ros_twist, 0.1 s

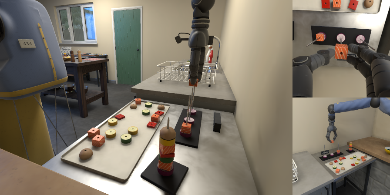R 952 -43 214, 0 0 -100, 13 99 0, 27, tips 0 -26 176, 15 25 178, -15 24 178. Camera 917 -664 340, -24 91 -34, 97 25 1

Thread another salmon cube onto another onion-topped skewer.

twist: {linear: {x: 0.002, y: -0.002, z: -0.051}, angular: {x: 0.00, y: 0.00, z: 0.00}}
gripper: {position: 0.012}
thumb: {thumb_x: 0.000, thumb_y: 0.000, thumb_z: 0.000}
index: {index_x: 0.000, index_y: 0.000, index_z: 0.000}
middle: {middle_x: 0.000, middle_y: 0.000, middle_z: 0.000}
